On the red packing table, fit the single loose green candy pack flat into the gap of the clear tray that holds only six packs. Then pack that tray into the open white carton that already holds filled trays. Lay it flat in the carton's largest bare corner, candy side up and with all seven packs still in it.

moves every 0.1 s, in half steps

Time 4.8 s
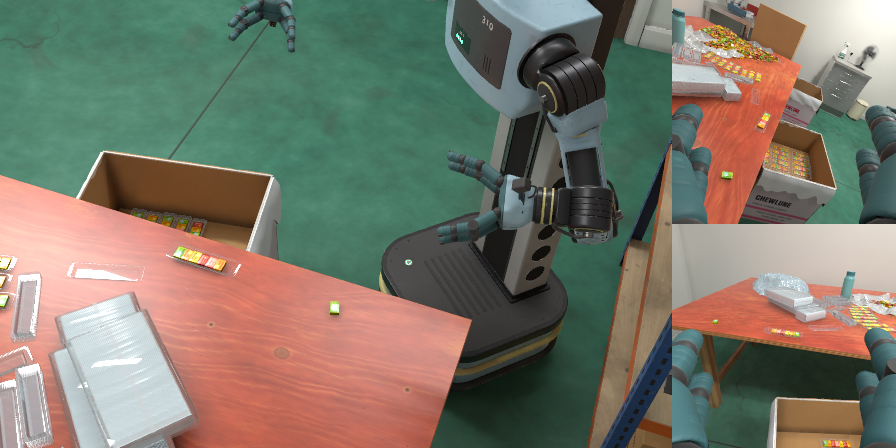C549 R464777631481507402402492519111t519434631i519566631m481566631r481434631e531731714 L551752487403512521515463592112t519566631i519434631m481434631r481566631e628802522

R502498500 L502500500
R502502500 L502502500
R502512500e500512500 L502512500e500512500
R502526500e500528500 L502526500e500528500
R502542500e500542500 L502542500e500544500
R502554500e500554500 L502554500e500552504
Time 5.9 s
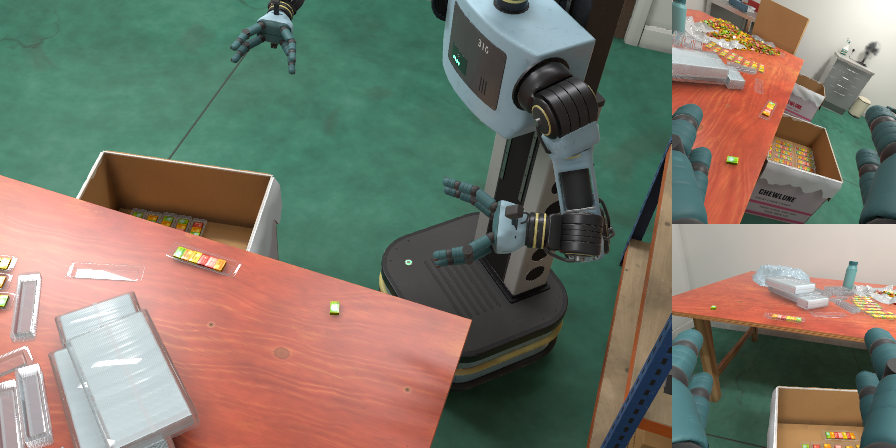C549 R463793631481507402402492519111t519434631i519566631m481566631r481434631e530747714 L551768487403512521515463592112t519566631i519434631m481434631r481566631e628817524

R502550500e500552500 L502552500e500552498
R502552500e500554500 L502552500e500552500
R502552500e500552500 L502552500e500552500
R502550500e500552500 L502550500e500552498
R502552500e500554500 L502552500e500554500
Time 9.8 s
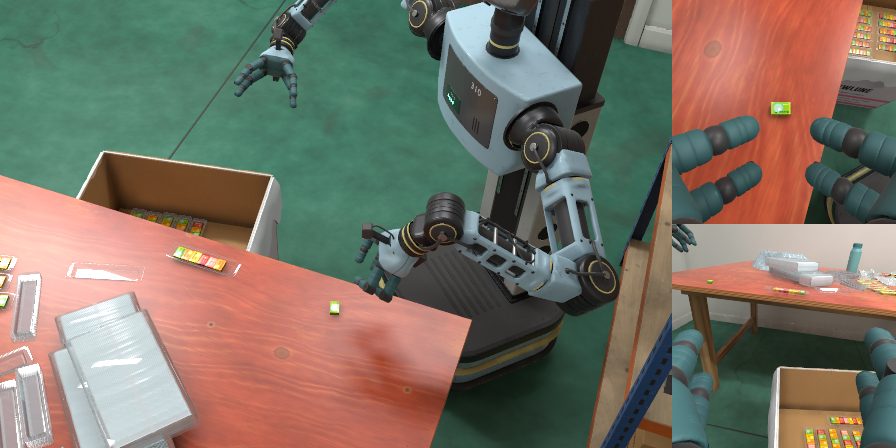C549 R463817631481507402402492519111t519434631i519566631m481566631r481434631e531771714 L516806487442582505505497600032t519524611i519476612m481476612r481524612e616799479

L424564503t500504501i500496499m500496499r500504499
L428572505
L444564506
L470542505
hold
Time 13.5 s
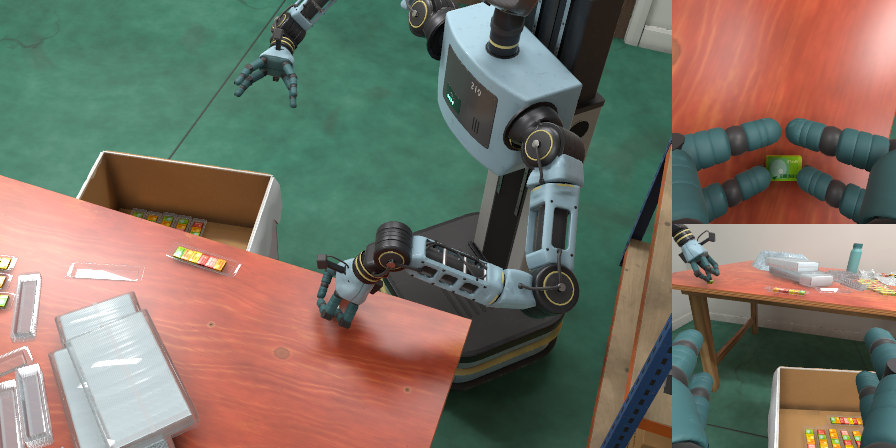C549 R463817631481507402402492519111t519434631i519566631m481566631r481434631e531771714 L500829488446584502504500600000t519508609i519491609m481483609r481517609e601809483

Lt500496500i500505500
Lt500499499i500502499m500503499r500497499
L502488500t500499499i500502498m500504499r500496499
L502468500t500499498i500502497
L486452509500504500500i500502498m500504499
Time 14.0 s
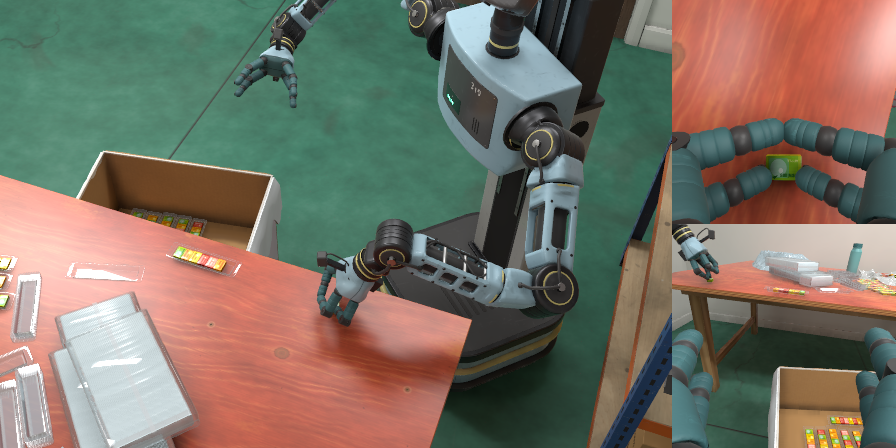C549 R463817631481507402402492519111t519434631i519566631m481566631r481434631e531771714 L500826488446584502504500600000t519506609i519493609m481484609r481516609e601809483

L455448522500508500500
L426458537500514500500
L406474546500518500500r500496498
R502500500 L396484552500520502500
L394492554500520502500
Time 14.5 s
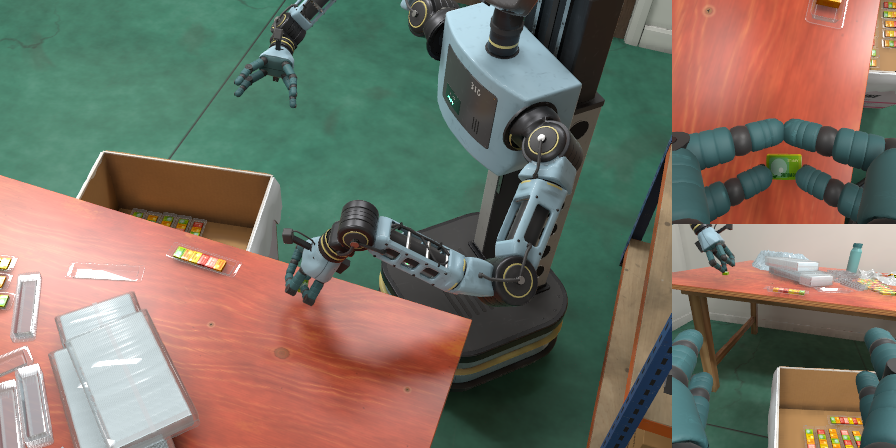C549 R463817631481507402402492519111t519434631i519566631m481566631r481434631e531771714 L482820496447584509515499599000t519506609i519493609m481484610r481516610e583807487

L392494556498520502500
L392494556498522502500
L392496556498522502500
L394496554500524502500
L406500548500522504500
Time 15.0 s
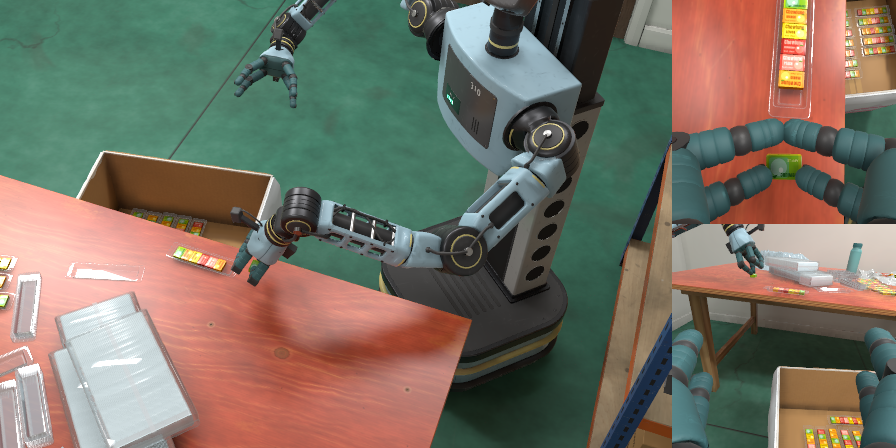C549 R463817631481507402402492519111t519434631i519566631m481566631r481434631e531771714 L459819507450585518531499595000t519506609i519493609m481484610r481516610e561800499

L426508537
L455512524
L478508511
hold
hold
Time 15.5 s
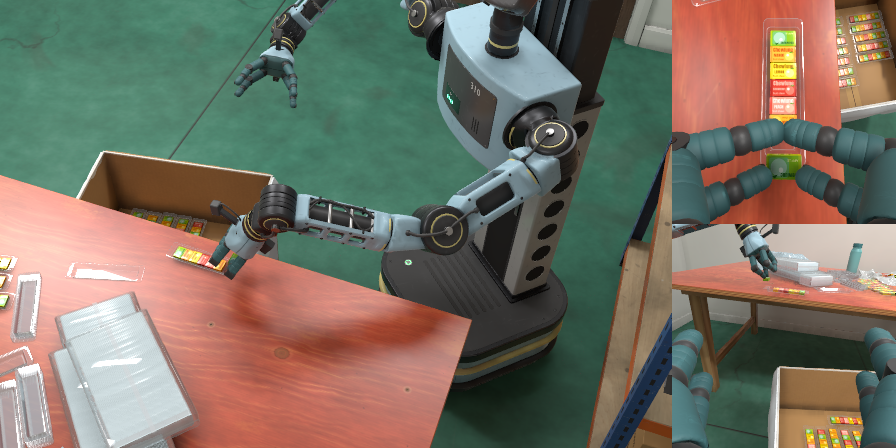C549 R464817631481507402402492519111t519434631i519566631m481566631r481434631e531771714 L451821511449584519535500594000t519506609i519493609m481484610r481516610e552795507

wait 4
L504498498
hold
hold
hold
L490512506i500501499
L476522509500500498500
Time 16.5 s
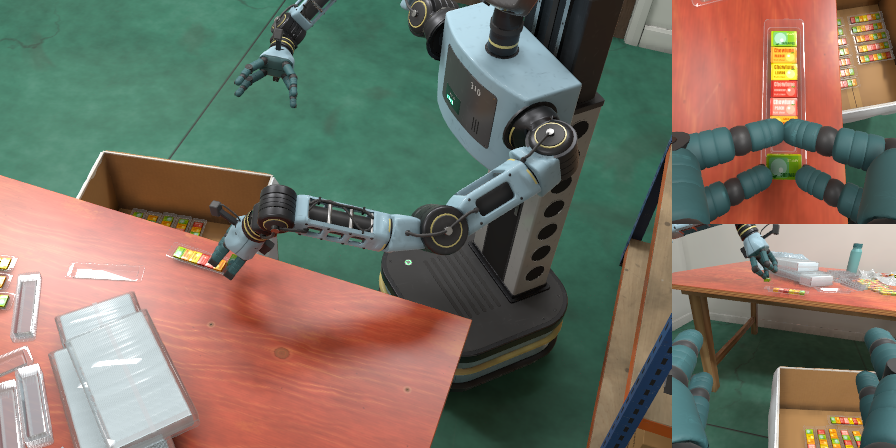C549 R464817631481507402402492519111t519434631i519566631m481566631r481434631e531771714 L450822512449584519535500594000t519506609i519493609m481484610r481516610e552795508

L476528509
L486524505
L498516502
hold
hold
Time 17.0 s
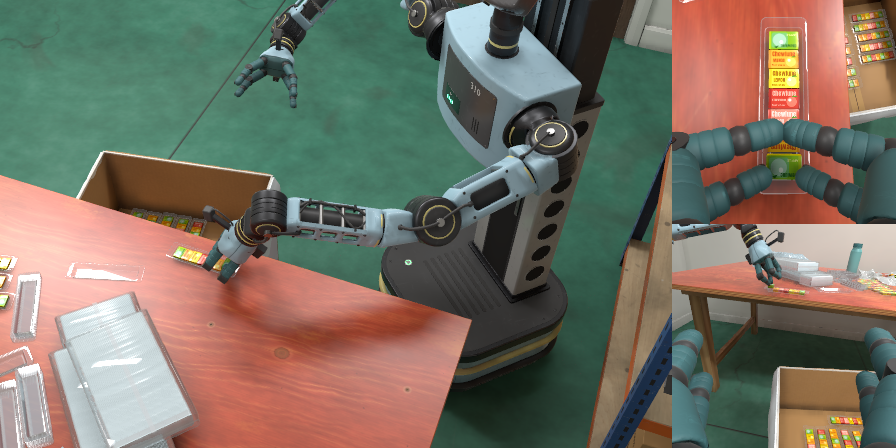C549 R464817631481507402402492519111t519434631i519566631m481566631r481434631e531771714 L447826513450584519535500594000t519506608i519493609m481484610r481516610e550793512

hold
L504502498498500502500
L504506498
L504510498
L502510500
Li500502499
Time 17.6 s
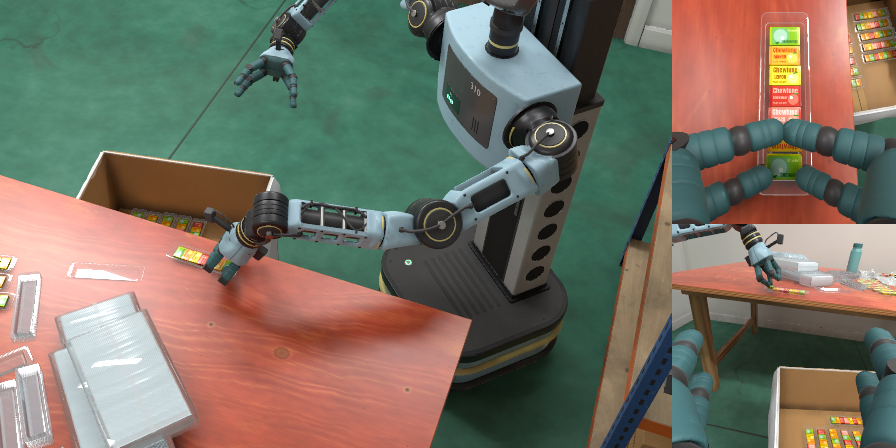C549 R463817631481507402402492519111t519434631i519566631m481566631r481434631e531771714 L447827512449584518535501594000t519506608i519493609m481484610r481516610e550795511

hold
L504500500
hold
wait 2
Lt500501500i500500499m500502498r500497498
Lt500507501i500494500m500499499r500501499
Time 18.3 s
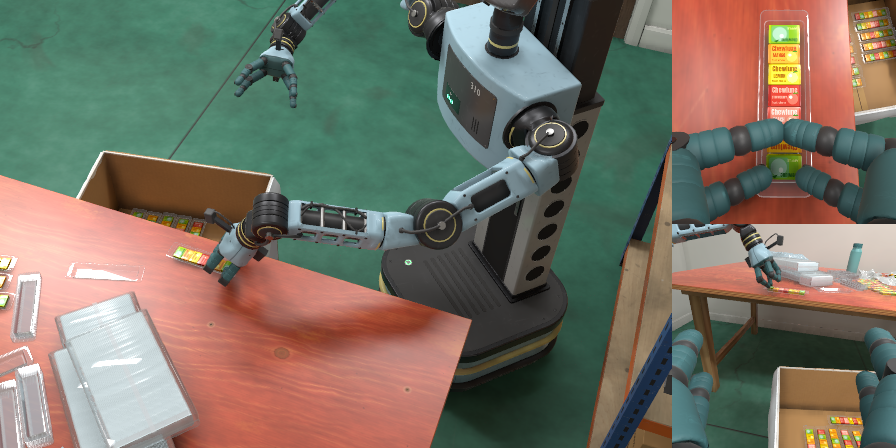C549 R463817631481507402402492519111t519434631i519566631m481566631r481434631e531771714 L447828512449584518535501594000t519506609i519493609m481484610r481516610e550795511

Lt500514500i500487500m500495499r500505499
Lt500515501i500486501m500494500r500507500
Lt500510500m500494500
hold
hold
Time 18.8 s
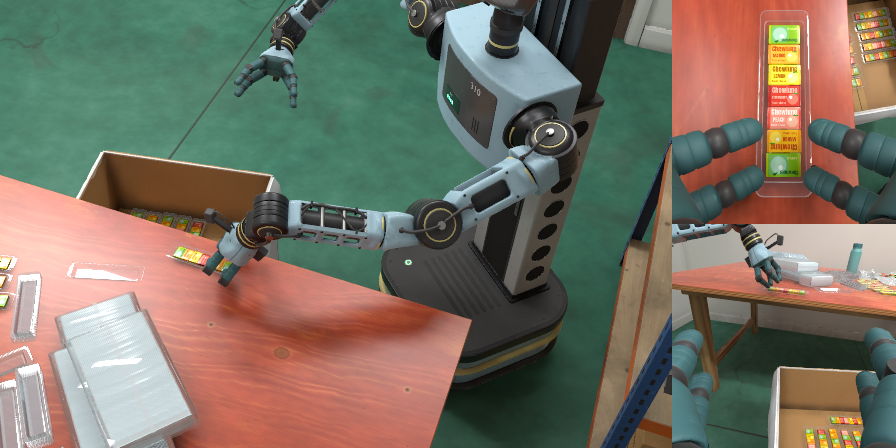C549 R464817631481507402402492519111t519434631i519566631m481566631r481434631e531771714 L447828512449584518535501594027t519522609i519479609m481478609r481521609e550795511

Lr500502500
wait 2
L502494500t500495500i500505500m500505500r500496501
L502490500
L498490500502500500500t500495500i500505500m500505500r500495500
L496494502t500495500i500505500m500505500r500495500
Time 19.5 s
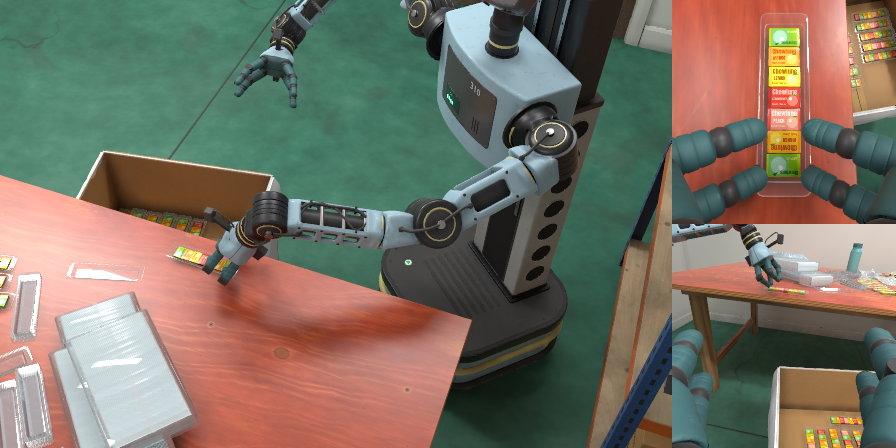C549 R463817631481507402402492519111t519434631i519566631m481566631r481434631e531771714 L447827512449584519535501594019t519518609i519482609m481482609r481519609e550794512

L498500502t500495500i500505500m500505500r500495500
L500502500t500495500i500505500m500505500r500495500
L502506500t500495500i500505500m500505500r500495500
L502508500t500495500i500505500m500505500r500495500
L502508500t500495500i500505500m500505500r500495500
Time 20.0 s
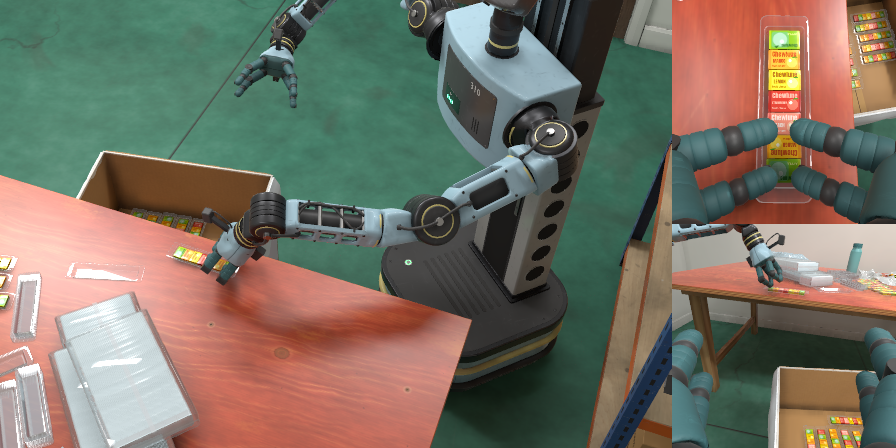C549 R463817631481507402402492519111t519434631i519566631m481566631r481434631e531771714 L446828513449584519535500594005t519510609i519489609m481489609r481512609e549794513

L506506498t500495500i500505500m500505500r500495500
L520504499t500495500i500505500m500505500r500495500
L538504500t500497500m500504501r500495501
L562504501t500499499i500502499m500501500r500499500e554552444
L584504502t500497498i500504497m500502499r500498499e569558435
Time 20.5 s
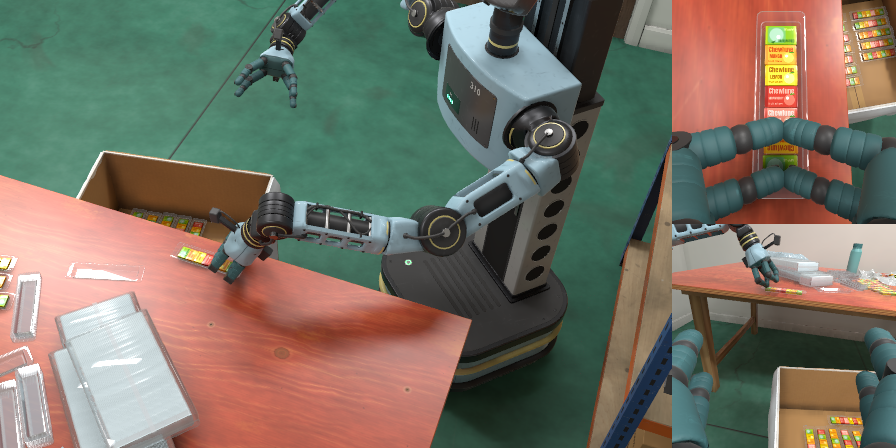C549 R463817631481507402402492518111t519434631i519566631m481566631r481434631e531771714 L451828513449584519535500594000t519506610i519493610m481494609r481507609e554799508

L598506504502500500500m500503498r500498498e579556433
L602504504i500504497
L602502500
L600502496t500498499
L597502490i500503498m500502499
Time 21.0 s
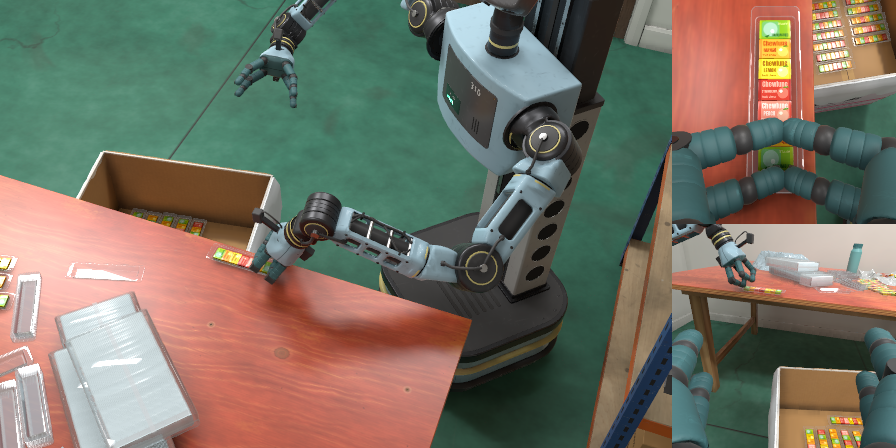C549 R464817631481507402402492518111t519434631i519566631m481566631r481434631e531771714 L471828514448583519534501594000t519505610i519493610m481494609r481507609e571809495

L593502484t500499499
L589502478t500499498
L585502474r500499499
L571502475
L557502480i500502498m500501499
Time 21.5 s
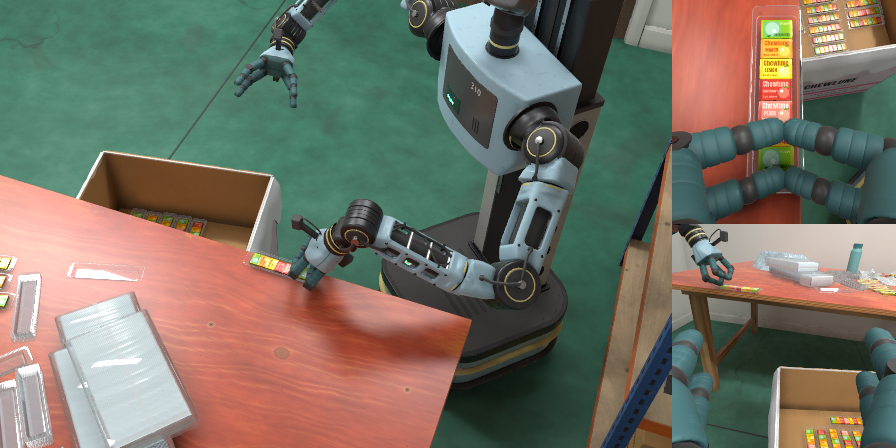C549 R464817631481507402402492518111t519434631i519566631m481566631r481434631e531771714 L489828509448583519535500594000t519506609i519493610m481494609r481507609e587812488

L535502487t500499499
L518500495i500502498
L508494496m500501499
L504484498
L502468498t500499499
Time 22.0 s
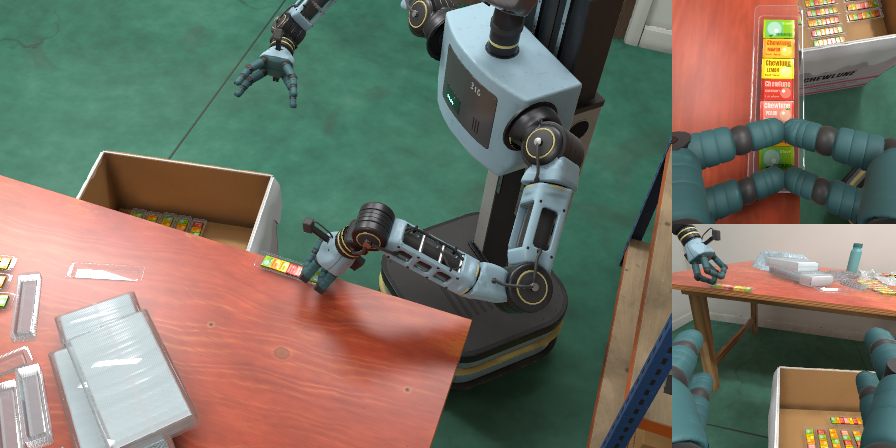C549 R463817631481507402402492518111t519434631i519566631m481566631r481434631e531771714 L493828508449584519535500594000t519506609i519493609m481494608r481507608e591812486

L502458500
L502466500i500501498
hold
L502494500
hold
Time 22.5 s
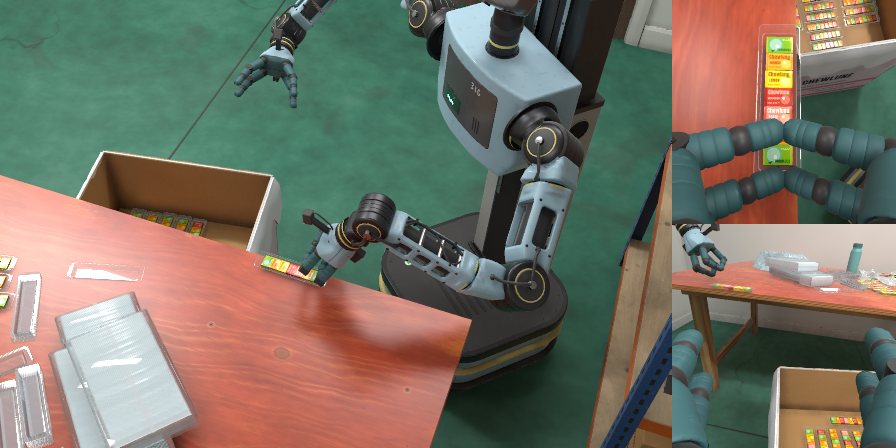C549 R464817631481507402402492519111t519434631i519566631m481566631r481434631e531771714 L493822508449584519535500594000t519506609i519493609m481494608r481507608e589810486

hold
Li500502499
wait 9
R484496493500506506500t500506500i500494500m500494500r500506500 L508476494
R463496486499514512500t500512500i500488500m500488500r500512500 L514450491
R435494477499526518500t500512500 L523416481
R415494468499534520500t500511500i500489500m500489500r500511500 L529394475m500502499
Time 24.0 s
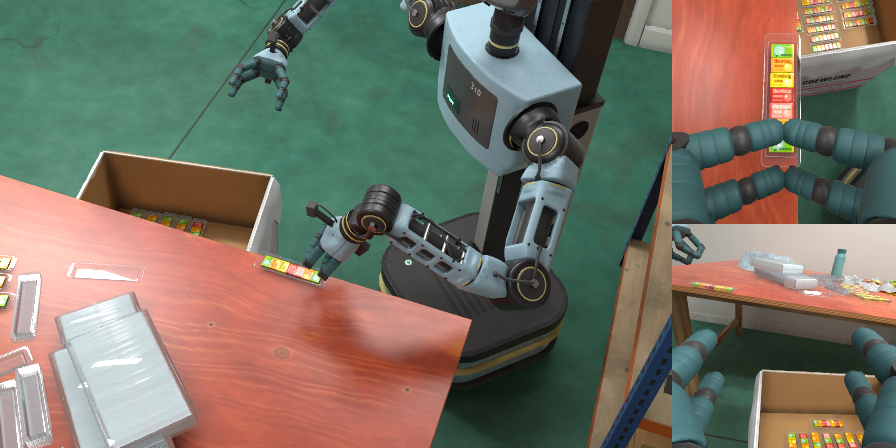C549 R456817628472505404405485527093t519446631i519555631m481555631r481445632e529774713 L495813506449584519535500594000t519506609i519493609m481494608r481507608e589807485

R402492460503540522500t500511500i500489500m500489500r500511500 L535390471500494506500
R394492452507542520500t500511495i500489498m500489498r500511498 L535402473498486512500e515462481
R392494439513542519500t500511490i500489493m500489493r500511493 L531424477497478520500
R393496427519540515500t500506492i500489488m500489488r500511488 L527440481497470526500
R402500412526534509500t500505492i500494491m500494491r500506491 L527442479497466530500
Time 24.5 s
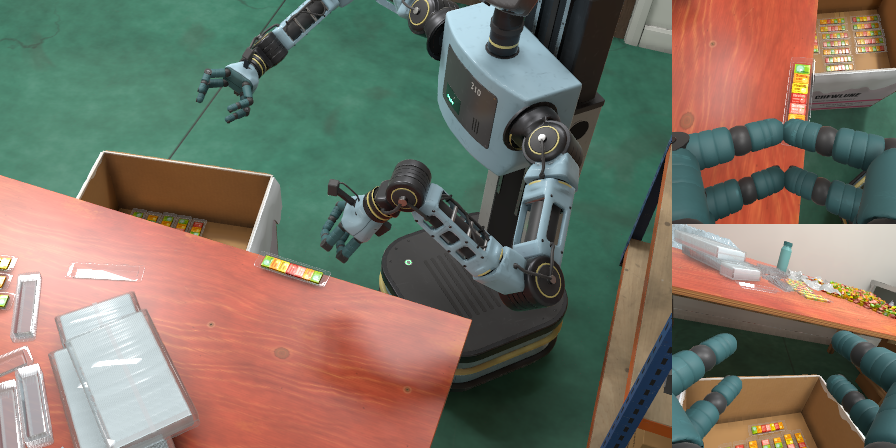C549 R433816616446506416419470550062t519461623i519539624m481539624r481461624e521788708 L501795501437577510521505598000t519506609i519493609m481494609r481507608e593801481

R414500398530528505500t500501499i500498498m500498498r500502498 L531438477495464530500
R435498389534518503500t500506497i500493500m500493500r500507500 L533434475495466530500
R453496382538510502500t500501498i500499497m500499497r500501497 L533432475495466530500
R473494379542500500500t500504499i500494498m500494498r500506498 L533430475497466530500
R491494378544494498500t500506498i500489496m500489496r500511496 L533428475497466530500
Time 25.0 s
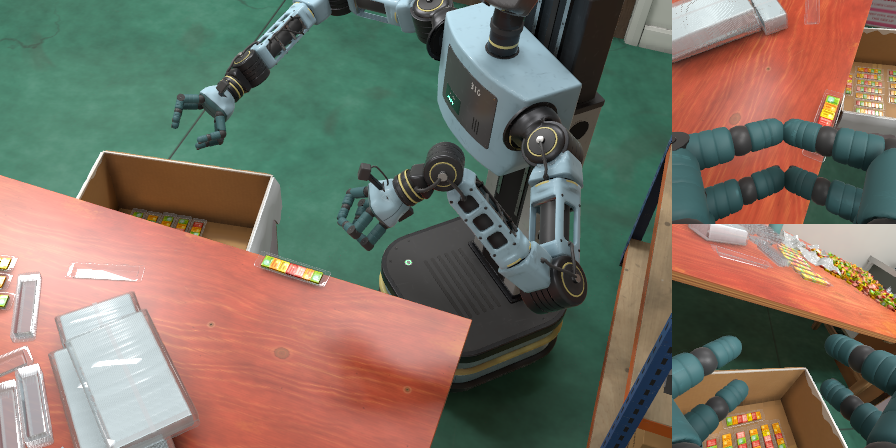C549 R421817592440525424423456547052t519465620i519534621m481534621r481466621e505789692 L508781495422561488493510599000t519506609i519493609m481494609r481507608e602798479

R507492382546488500500t500498499i500502498m500502498r500498498 L533426473495464532500
R519492389548484500500 L535424473495464532500
R528490395546478500500t500495500 L535424473495464532500
R536490401546476500500 L535424473495464532500
R527484425538482504500e506372368 L531434477495468528500
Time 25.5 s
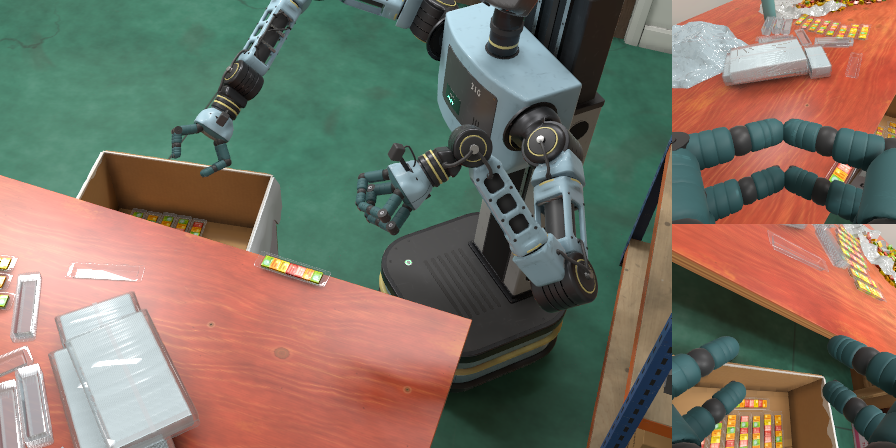C549 R427817567451549427418445518056t519463619i519536619m481536619r481464619e494762668 L514764489416542465465509593000t519506609i519493609m481494609r481507608e606795477

R520484451530486505500e507434420 L525448481497474522500
R524490463522488503500e500490464 L518458489497480518500
R527498465518486501500 L514464491497482514500
R530498461518486499500 L514462491495482516500
R538494450524480501500e487532479 L521452483495476520500e492484498
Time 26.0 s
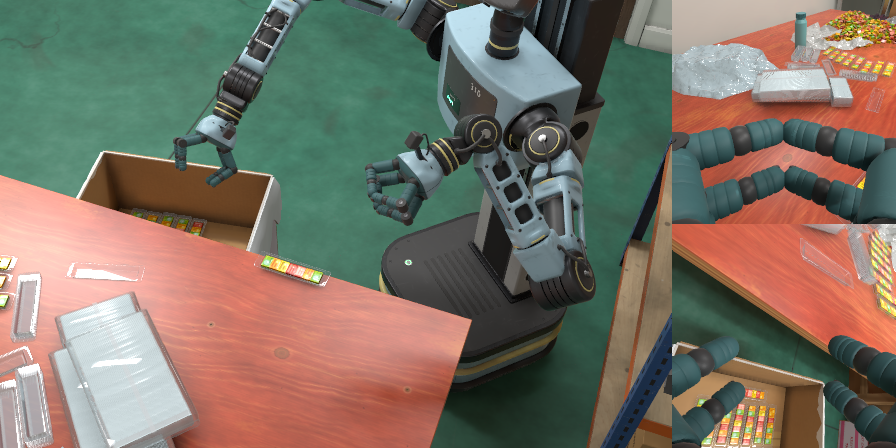C549 R431815559456559432419441501057t519463619i519537619m481537619r481463619e495756657 L518755485418530451451506587000t519506609i519493609m481494609r481507608e604793477

R549490438530474503500e488526463 L527440481495472526500
R557490432534470503500 L527442481495472524500
R561490432534470503500 L521452485497476520500
R563492435534468503500 L512472491
R565492437534468505500
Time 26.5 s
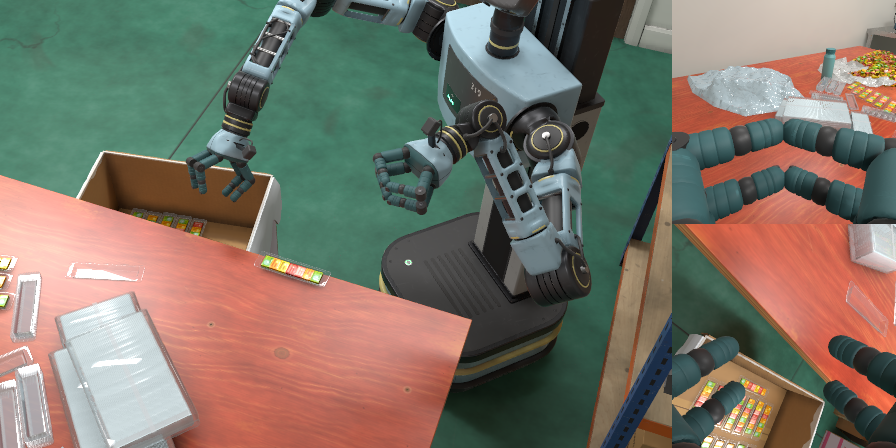C549 R443814545468574441424443469057t519463619i519537619m481537619r481463619e494758647 L522745481424518438437500577000t519506609i519493609m481494609r481507608e602789477

R567494439534466505500 L504494502498498504500
R569494441532466505500 L502498502
R568496443532466505500e521498421
R570498443532464507500e525498417 L500498502500500500500
R573502441530464507500e530504413
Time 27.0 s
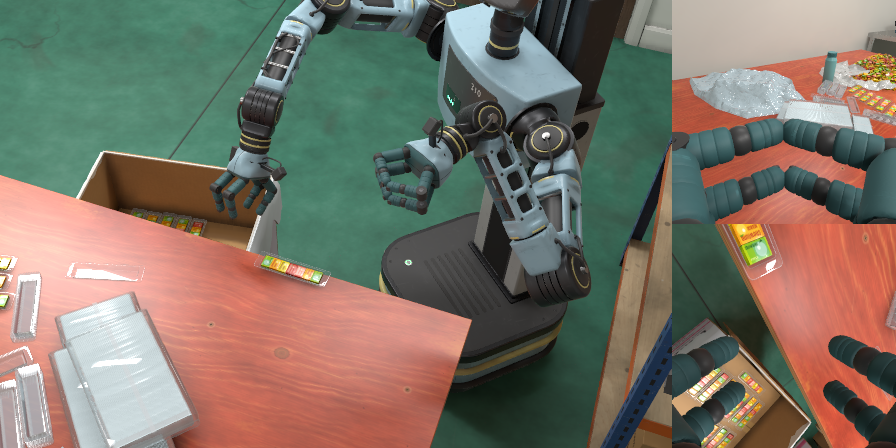C549 R458814532478586453439451438057t519463619i519537619m481537619r481463619e497758631 L523745481424517437436500577000t519506609i519493609m481494609r481507608e602789477

R577508437530464505500e536514411
R581518433528464505500e542522404
R587528428526464505500e550532398
R587542424522466505500e558544396
R583552423516470503500e566554401
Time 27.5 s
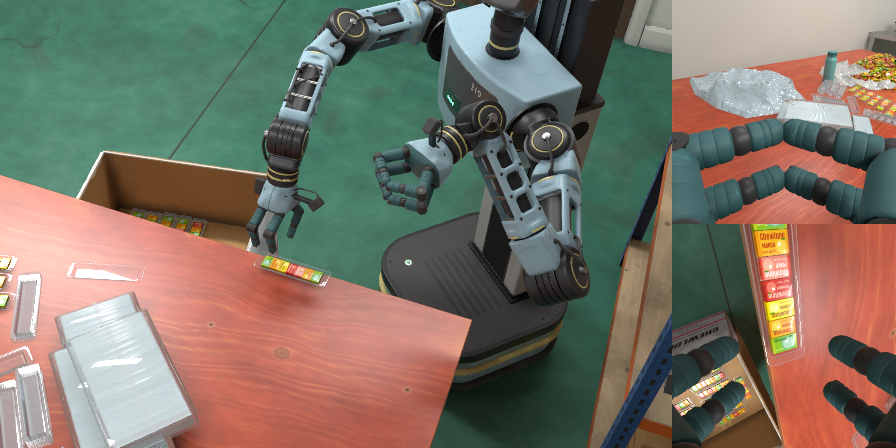C549 R475820517486593466460463416057t519463619i519537619m481537619r481463619e507762611 L523745481424517437436500577000t519506609i519493609m481494609r481507608e601789477

R567550439510478502500e557554420
R546540456504486502500e546544444
R525522479
R510510492
L502498504
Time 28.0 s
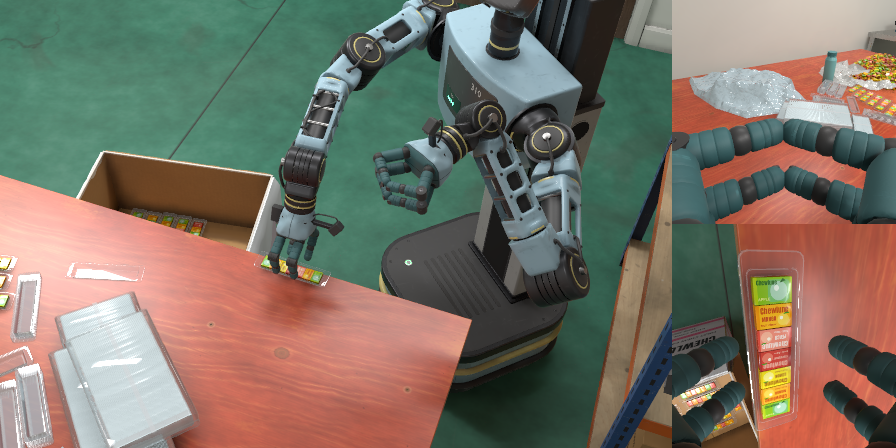C549 R483826510488594468467466412057t519463619i519537619m481537619r481463619e515770600 L522745481424517437436500577000t519506609i519493609m481494609r481507608e601789477

hold
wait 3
R502498506 L500498506
R502496506
L500498506
hold
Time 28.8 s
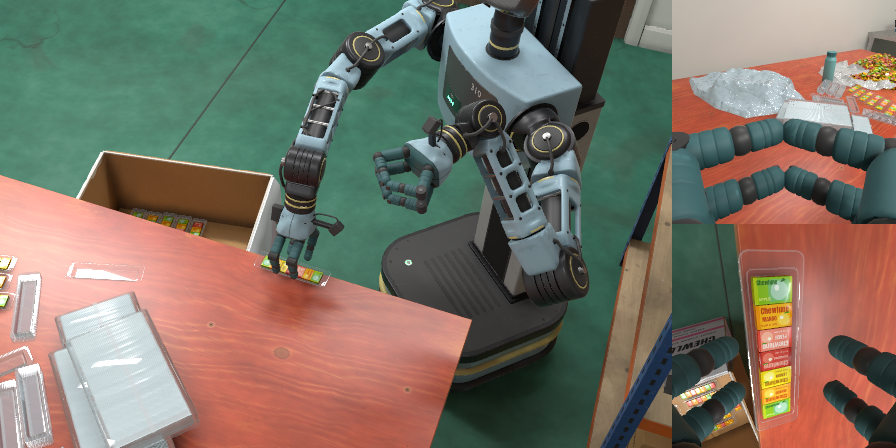C549 R483826510488594468467466412057t519463619i519537619m481537619r481463619e515770600 L522745482424517437436500577000t519506609i519493609m481494609r481507608e601789477

R502498504
Lm500501499
hold
R502502504
R502522504
R502544504
R502550504
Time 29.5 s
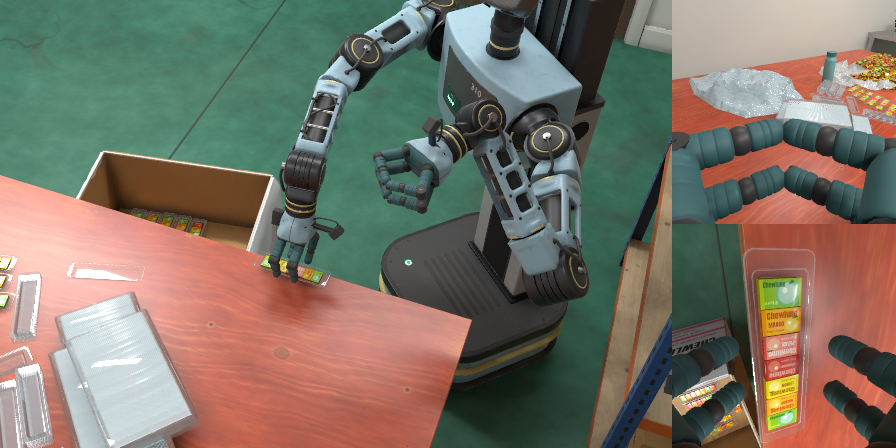C549 R483831510488594468467466412057t519463619i519537619m481537619r481463619e514771600 L522745482424517437436500577000t519506609i519493609m481494609r481507608e601789477

R502540504 Lm500502499
R502522504
hold
hold
hold
R502500506500502498500t500508494i500491493m500491493r500508493
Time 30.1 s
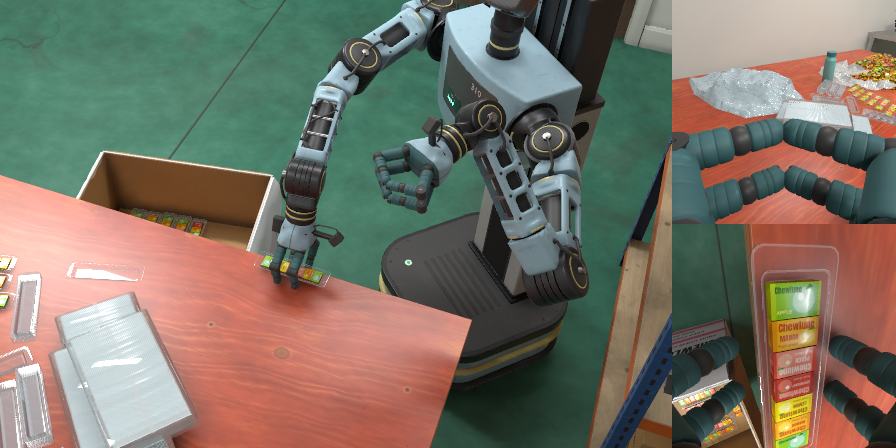C549 R483835510488594468467466412057t519463619i519537619m481536619r481464619e514774600 L522745482424517437436500577000t519506609i519493609m481494609r481507608e601789477

R504502508502502498500t500512491i500488491m500488491r500512491
R504504510t500511491i500489491m500489491r500511491
R506502510504500498500t500501500i500499500m500499500r500502500
R504502510t500502500i500497499m500497499r500503499
Rt500503498i500497498m500497498r500503498
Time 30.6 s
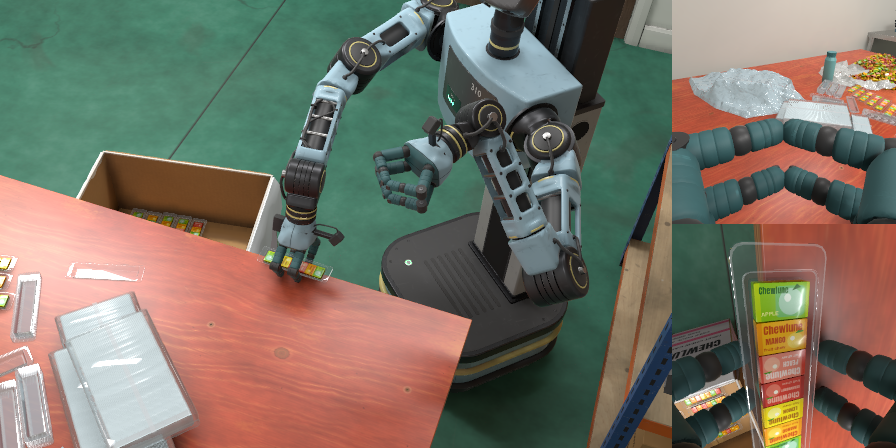C549 R483835512489595470466468412036t519474612i519527612m481527612r481474612e513773601 L522745482424517437436500577000t519506609i519493609m481494609r481507608e601789477

R504504506t500502497i500498497m500498497r500502497
R504504506502500500500t500501498i500498498m500498498r500501498
Rt500502499r500499500
Rt500503499i500498500m500498500r500501500
hold
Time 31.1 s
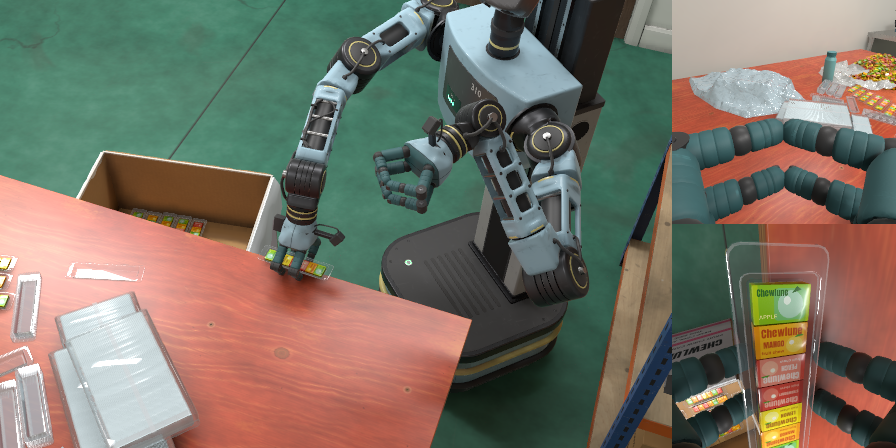C549 R484836512489595471466468411031t519478609i519525609m481525609r481476610e513773601 L522745482424517437436500577000t519506609i519493609m481494609r481507608e601789477

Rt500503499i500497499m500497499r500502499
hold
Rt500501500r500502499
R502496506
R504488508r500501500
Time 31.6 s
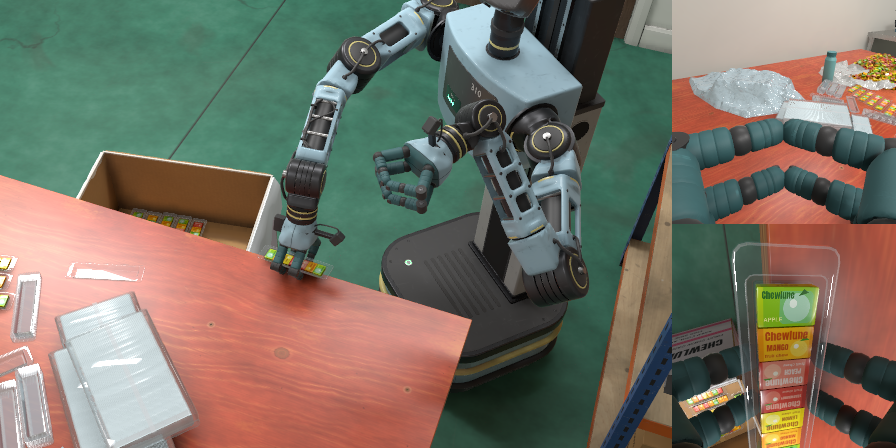C549 R484836512489595471466469411027t519479608i519523609m481523608r481478609e513773601 L522745482424517437436500577000t519506609i519493609m481494609r481507608e601789477

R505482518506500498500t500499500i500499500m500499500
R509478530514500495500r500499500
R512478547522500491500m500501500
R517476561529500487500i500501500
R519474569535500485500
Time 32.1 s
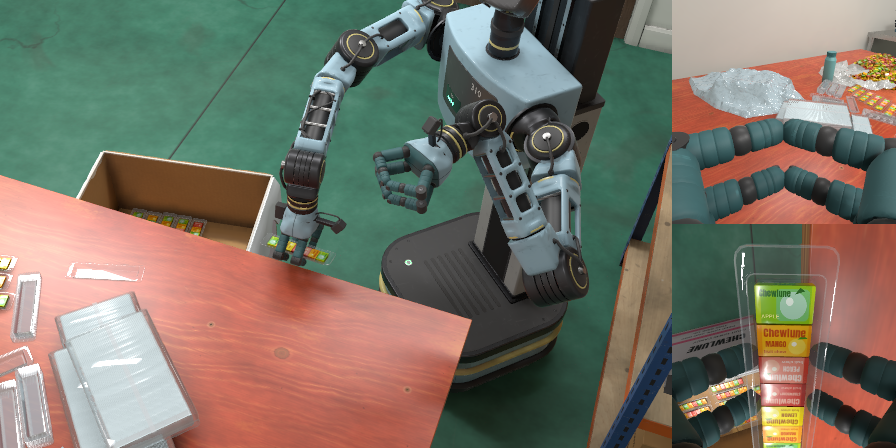C549 R486831520493598483465482408028t519478608i519523609m481523608r481477609e512770603 L522745482424517437436500577000t519506609i519493609m481494609r481507608e601789477

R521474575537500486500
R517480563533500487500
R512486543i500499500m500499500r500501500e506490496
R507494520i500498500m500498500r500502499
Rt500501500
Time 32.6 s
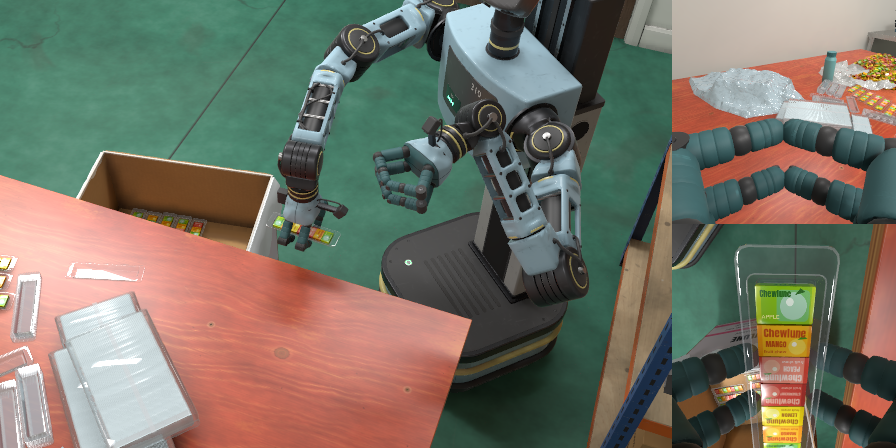C549 R488828530500600500464500407028t519478608i519523609m481522608r481478609e512767603 L522745482424517437436500577000t519506609i519493609m481494609r481507608e601789477

hold
R502498504t500503500r500500499
Rt500502500i500501500m500501500r500499500
hold
R500498506
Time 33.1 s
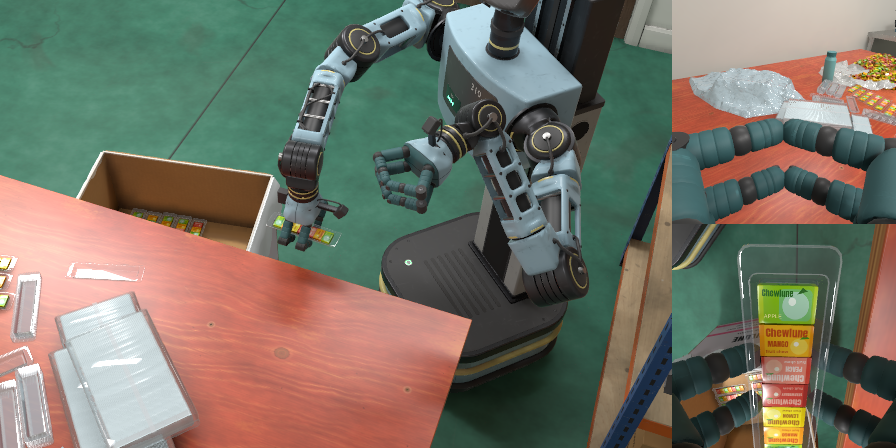C549 R488828530500600500464500407026t519480609i519523609m481523609r481477608e512767603 L522745482424517437436500577000t519506609i519493609m481494609r481507608e601789477

R489502522500508500500 Lr500498499
R476506541500516500500
R459510568500530500500r500499501
R444512590500540500500
R435516607500546500500e446476590
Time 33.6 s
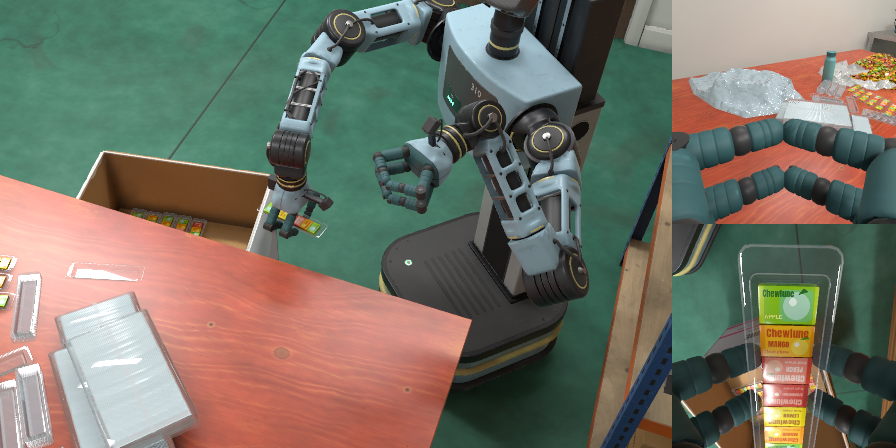C549 R481830541499600500448500415027t519480609i519523609m481523609r481477609e505764612 L522745482424517437436500577000t519506609i519493609m481494609r481507608e601789477

R429520615500546500500e452480592
R429528617500544498500e458490590
R429532615500542498500e464500585
R436536605500544498500m500501500e473504573
R442538594502546500500
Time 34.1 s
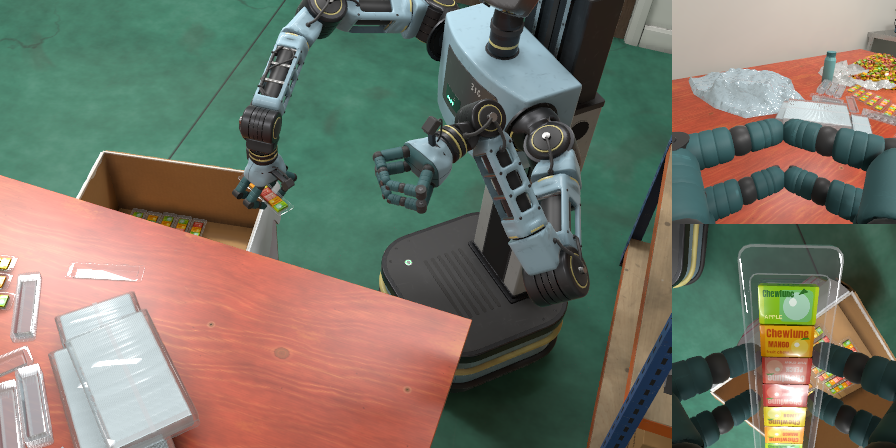C549 R466837565500600499423500436027t519480609i519523609m481523609r481477609e496762631 L522745482424517437436500577000t519506609i519493609m481494609r481507609e601789477

R446542588502548500500
R444548590502548500500
R440554598500550500500e481536561
R436558603500550500500
R433562607500550500500
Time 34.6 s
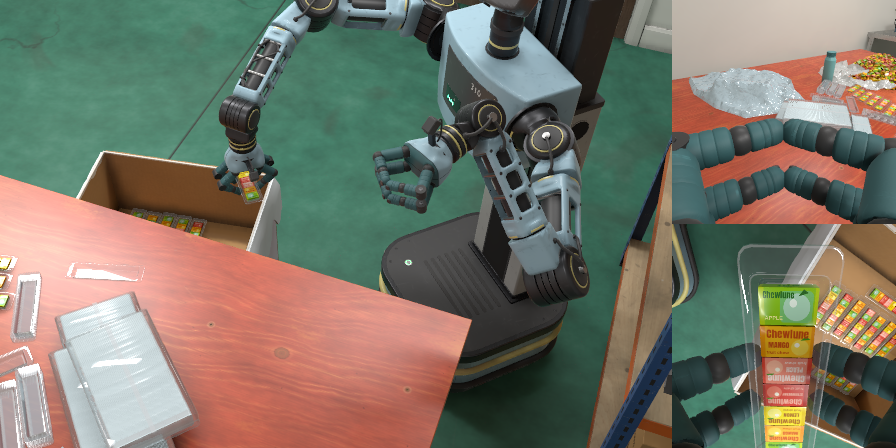C549 R453848584500600500405500468027t519480609i519523609m481524609r481477609e492767644 L522745482424517437436500577000t519506609i519493609m481494609r481507609e601789477

R433562609500550502500e490548556
R436560605500550502500
R438558601502548502500 L502498502
R446552586502548502500
R455548574500546502500
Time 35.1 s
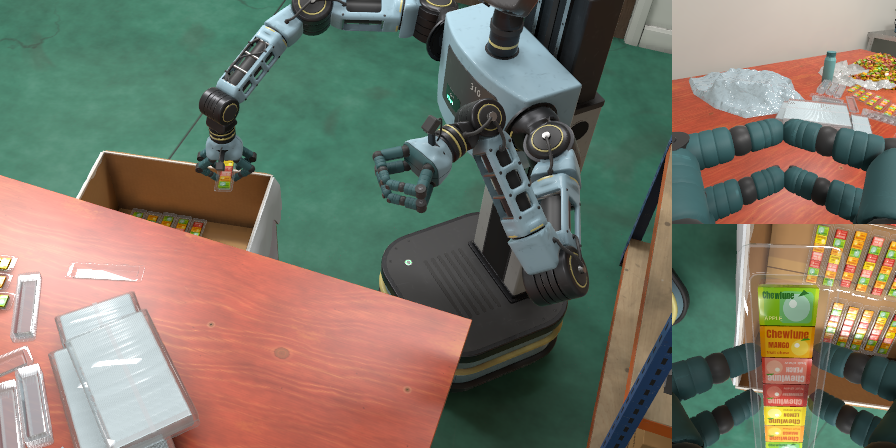C549 R439861605500600500400500504027t519480609i519523609m481524609r481477609e490776654 L522745482424517437436500577000t519506609i519493609m481494609r481507609e601789477

R459560568500536502500
R459574566500522500500
R472580547
R485574525
R498550508
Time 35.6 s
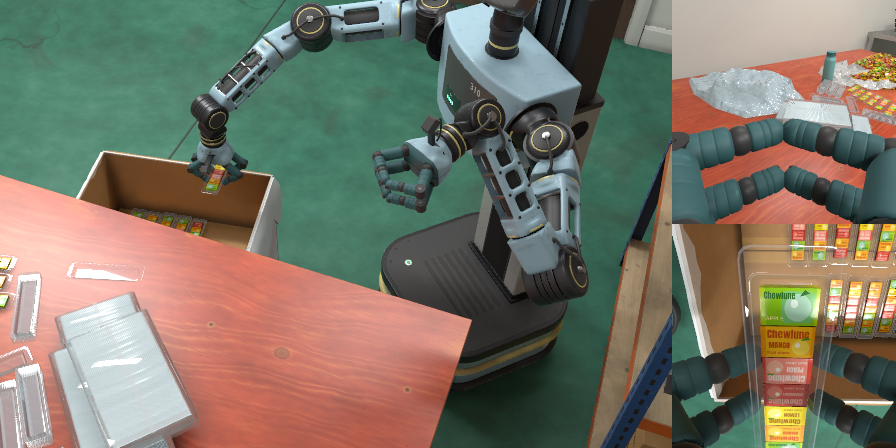C549 R432876615501600500401501517027t519480609i519523609m481524609r481477609e491787653 L522745482424517437436500577000t519506609i519493609m481494609r481507609e601789477

hold
hold
hold
R502498500500500502500
Lr500499499
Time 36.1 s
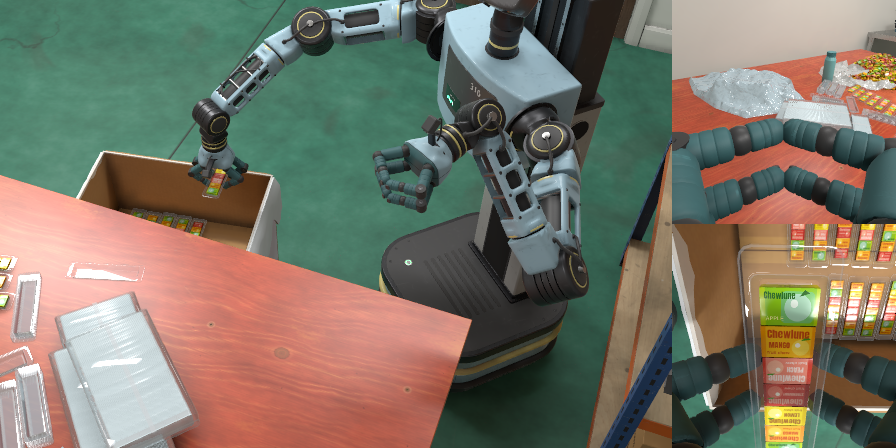C549 R433878615500600500401500517027t519480609i519523609m481524609r481477609e491789652 L522745482424517437436500577000t519506609i519493609m481494609r481507609e601789477

hold
hold
R502500502 L502500502
R502508502e500508492 L502508502e500508500
R502518502e500518492 L502518502e500518500
R502530500e500530492 L502530500r500498499e500532500
